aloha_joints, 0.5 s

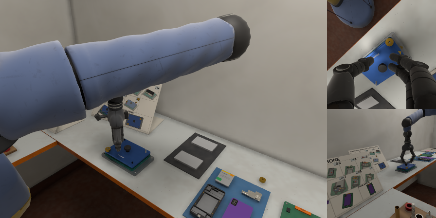R joints 100 34 -113 125 -71 -4 143, 589 -126 99, 0 0 -100, 82 58 0, 39, tips 0 -32 177, 15 30 178, -15 30 178. Torso joints 731. Base. Camera -60 -608 695, 82 34 -47, 40 -91 4
[1.737, 0.601, -1.980, 2.182, -1.238, -0.071, 2.499, 0.26, 0.000, -0.032, 0.177, 0.015, 0.030, 0.178, -0.015, 0.030, 0.178, 0.731, 0.000, 0.000, 0.000]

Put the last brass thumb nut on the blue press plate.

[1.800, 0.799, -2.066, 2.145, -1.212, -0.043, 1.555, 0.26, 0.000, -0.032, 0.177, 0.015, 0.031, 0.178, -0.015, 0.030, 0.178, 0.732, 0.000, 0.000, 0.000]
